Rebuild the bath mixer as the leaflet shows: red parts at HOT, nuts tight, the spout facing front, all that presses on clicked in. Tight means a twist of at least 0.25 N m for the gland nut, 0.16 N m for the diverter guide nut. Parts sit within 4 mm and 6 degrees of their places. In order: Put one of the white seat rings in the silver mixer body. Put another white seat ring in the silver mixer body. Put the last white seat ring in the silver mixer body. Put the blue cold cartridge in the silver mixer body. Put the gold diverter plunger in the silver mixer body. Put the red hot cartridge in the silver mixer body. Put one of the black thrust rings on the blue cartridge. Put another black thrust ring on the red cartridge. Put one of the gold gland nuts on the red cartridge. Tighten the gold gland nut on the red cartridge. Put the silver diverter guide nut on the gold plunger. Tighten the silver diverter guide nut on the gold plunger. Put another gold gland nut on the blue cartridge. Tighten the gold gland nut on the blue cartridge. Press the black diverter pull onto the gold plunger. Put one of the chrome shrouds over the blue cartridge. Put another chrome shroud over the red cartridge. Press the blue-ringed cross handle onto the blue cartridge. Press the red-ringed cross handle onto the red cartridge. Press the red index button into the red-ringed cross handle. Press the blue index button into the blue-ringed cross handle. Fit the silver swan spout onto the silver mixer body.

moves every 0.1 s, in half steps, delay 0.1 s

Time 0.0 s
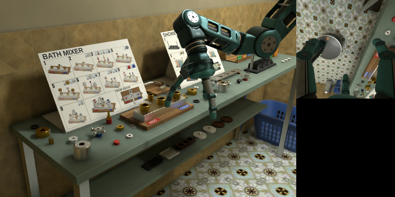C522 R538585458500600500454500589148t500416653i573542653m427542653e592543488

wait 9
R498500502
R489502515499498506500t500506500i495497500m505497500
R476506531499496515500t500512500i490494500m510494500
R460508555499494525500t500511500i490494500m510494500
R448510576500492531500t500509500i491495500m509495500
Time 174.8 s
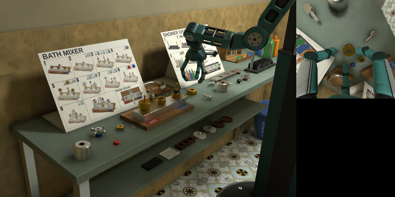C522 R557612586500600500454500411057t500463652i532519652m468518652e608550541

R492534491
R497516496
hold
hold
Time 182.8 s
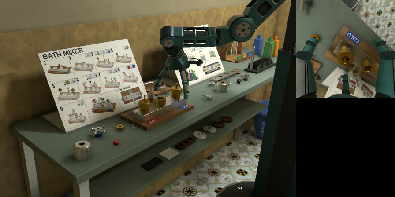C522 R532605543501600500440500420148t500414652i573542652m427542652e586539526

R504494487500474502500
R505494483500466500500
R504494481500464500500
R504494481500462500500
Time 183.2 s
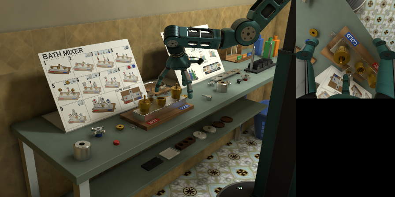C522 R533604539500600500459500409148t500416652i573542652m427542652e591543524

R504494479500462500500
R504496481500462502500
R506498480500462502500
R504498481500462500500
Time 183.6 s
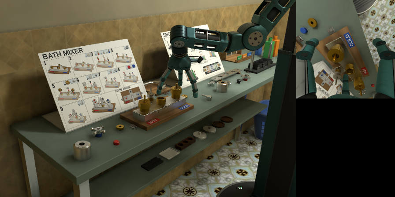C522 R534603535499600500486500401148t500416652i573542652m427542652e597546522

R504500481500462500500
R504504481500464500500
R503508483500468500500
R503510485500474500500
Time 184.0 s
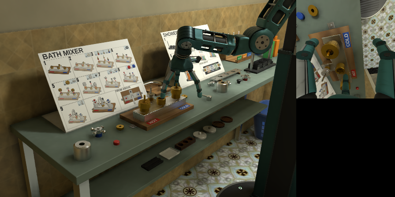C522 R534604531500600500512500401148t500416652i573542652m427542652e602549521

R502514489500482502500
R512514489500490502500
R538510478
R554504456
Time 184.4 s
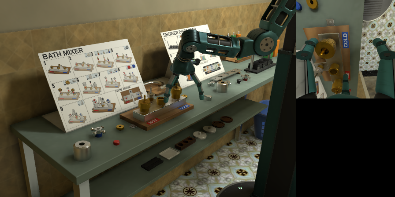C522 R537606529499600500521501402148t500412651i573542652m427542652e607551520

R545502428
R503500416t500508503
R444498434t500508503
R414500477t500505502
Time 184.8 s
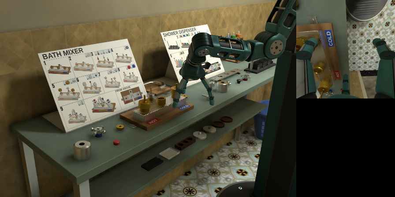C522 R540606515499600501520501402148t500416652i573542652m427542652e607551515

R426500535
R468500574t500499500
R514498579t500497499
R554498554500500500500
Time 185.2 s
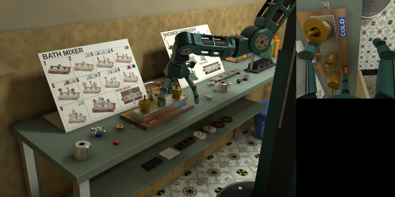C522 R530606525499600500522500402148t500418654i573542652m427542652e600548518

R578500515t500496498
R573500469
R547502429t500505502
R503502416t500508504
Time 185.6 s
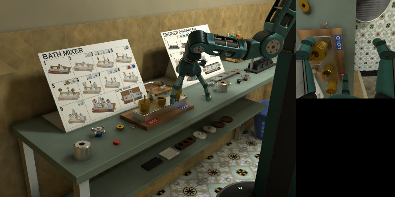C522 R543606523499600500521500402148t500409649i573542652m427542652e611553519

R444502434t500509504
R411500475t500508503
R425500533
R469500571t500499500
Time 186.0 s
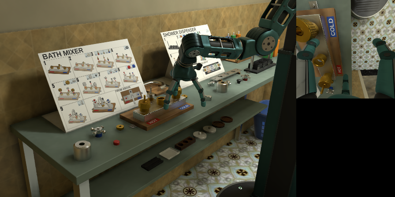C522 R531607517500600500521500402148t500419653i573542652m427542652e599547515

R515498576t500497499
R554498554
R578500515t500496498
R573500469
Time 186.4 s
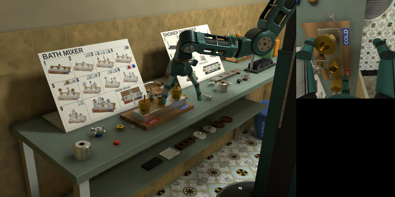C522 R537606529499600500522500402148t500410650i573542652m427542652e607551520

R547502427t500505502
R503502416t500508503
R444502434t500509504
R411500475t500508503
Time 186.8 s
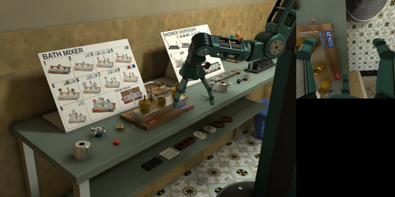C522 R540606515499600501520501402148t500417653i573542652m427542652e607551515

R425500531
R469500571t500499500
R517498576t500497499
R554498554t500495498
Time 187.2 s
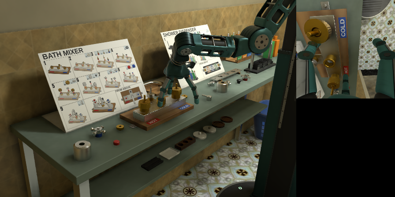C522 R530607525499600499522500402148t500418654i573542652m427542652e600548518

R578500513t500496498
R573500467
R547502427t500504502
R503502416t500507503
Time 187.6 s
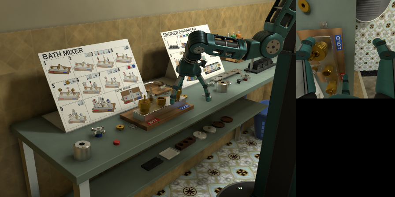C522 R543607523499600500521500402148t500409649i573542652m427542652e611553519

R444500434t500509504
R411500475t500508503
R425500533
R469500571t500499500
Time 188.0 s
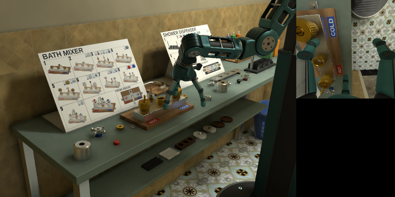C522 R531607517500600500521500402148t500419653i573542652m427542652e599547515

R515498576t500497499
R553498553t500494498
R578502511
R571502467
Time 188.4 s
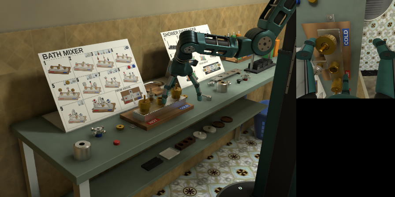C522 R537606529499600500522500402148t500411650i573542652m427542652e607551520

R547502427
R503500414t500507503
R445500431t500509503
R411500475t500507503
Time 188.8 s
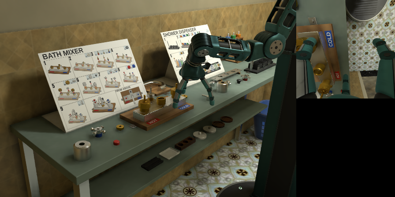C522 R540607515499600501519501402148t500416653i573542652m427542652e607551515

R425500533t500502501
R468500574t500499500
R515498585t500498499
R540498569t500495498
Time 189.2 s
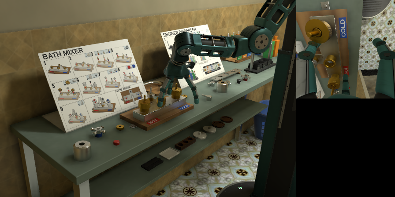C522 R530607526500600500522500402148t500417653i573542652m427542652e600548519

R536500536t500497498
Rt500499499
Rt500500501
Rt500501501
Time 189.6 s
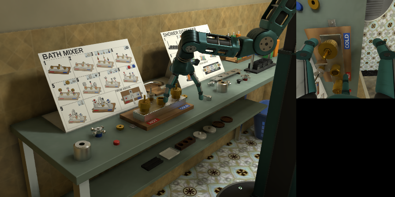C522 R535607531499600500521500402148t500415652i573542652m427542652e604550521

hold
R504498499
R530498486
R556502466
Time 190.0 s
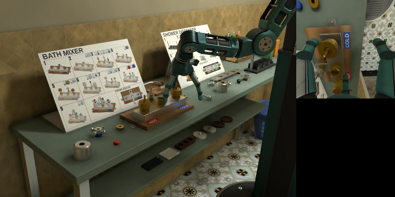C522 R536607530499600500521500402148t500416653i573542652m427542652e606551520

R555504438
R526502415500500498500
R470500422t500505502
R423500454
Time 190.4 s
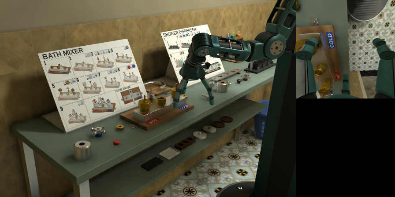C522 R542607516500600500521500402148t500416653i573542652m427542652e609551516

R418500508t500501500
R445498560t500499499
R494498581
R537498574
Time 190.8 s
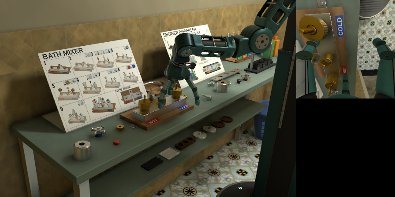C522 R529607524500600500521500402148t500417653i573542652m427542652e599547518

R568502535t500498500
R580502492
R560500445
R528502417t500505502
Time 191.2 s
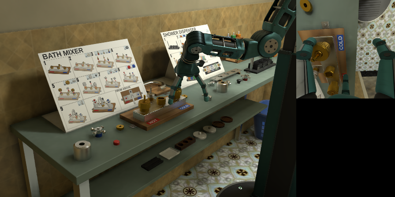C522 R543607525500600500521500402148t500411651i573542652m427542652e611553519

R472502422t500506502
R423502452
R414498507t500503501
R445500560t500499500
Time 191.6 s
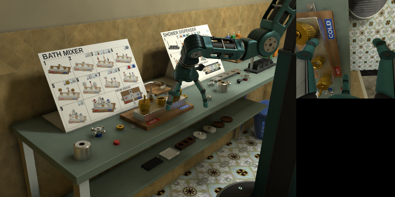C522 R532607516500600500521500402148t500417653i573542652m427542652e600547514

R495500585
R533498585
R542498557
hold
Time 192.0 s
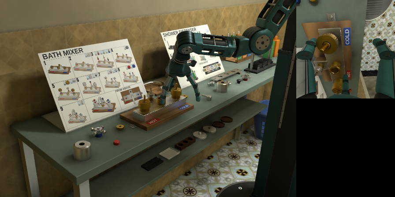C522 R534607531500600500521499402148t500415653i573542652m427542652e603550521

R502500502
hold
hold
hold
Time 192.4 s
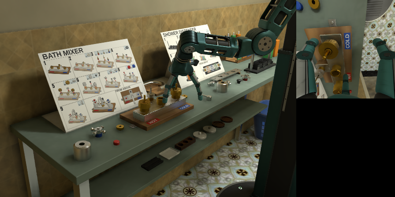C522 R534607531500600500521500402148t500415653i573542652m427542652e604550521

R503498504500494500500t500505500i495497500m504498500
R501498506500486500500t500510500i491495500m509495500
R498500511500476500500t500511500i489494500m510494500
R495500513500468500500t500509500i490494500m510494500
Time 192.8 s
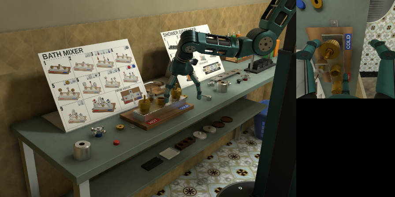C522 R534607533500600500530500405133t500425653i564537652m435537653e605550522

R495500517500464500500t500507500i490494500m510494500
R498500519500464502500t500505500i490494500m510494500
R498500519500464502500t500505499i490494500m510494500
R497500517500462500500t500506499i490494500m510494500
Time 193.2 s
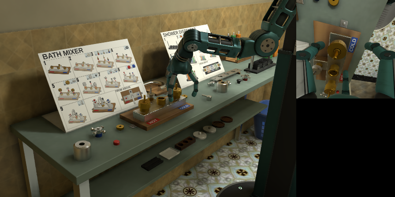C522 R533607536500600500554500416109t500433653i552530652m447530653e609552524

R497500515500462500500t500508500i490494500m510494500
R495498517500462502500t500509500i490494500m510494500
R497500517500462502500t500509500i490494500m510494500
R497500517500464500500t500509500i490494500m510494500
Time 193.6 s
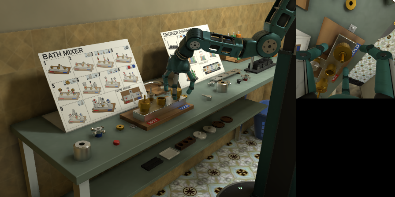C522 R532607540500600500575500434083t500443652i540523652m459524653e612553526

R497500517500468500500t500509500i496498500m505497500
R497498515500472500500t500510500i496497500m505497500
R498500511500478500500t500512500i497498500
R499500504500486500500t500501500i498499500
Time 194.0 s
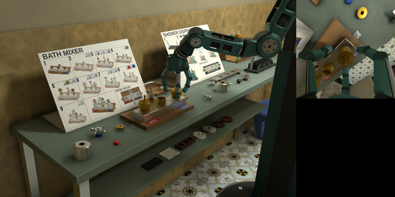C522 R532607543500600500587500451065t500456652i534520653m466520653e613553527

R500500502t500512498i483490495m517490495
R500500500500498500500t500503500i499499500m501499500
Rt500505500
Ri507504502m493504502
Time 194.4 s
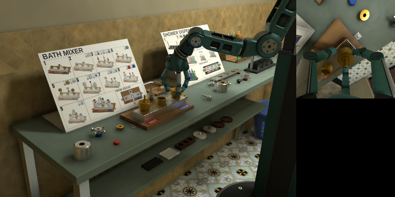C522 R532607543500600500589500454054t500462652i529517652m471517652e613553528

Rt500502501i498499501m502499501
Rt500504500
Rt500505500m505497500
Rt500506500i495497500m505497500
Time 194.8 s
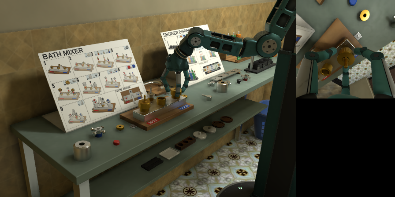C522 R532607543500600500589500454049t500466652i528516653m472516653e613553528

Rt500505500i495497500m505497500
Rt500505500i495497500m503499500
Rt500505500i499500499m501500499
Rt500504499i493496497m508495497
Rt500513495i481489491m520489491
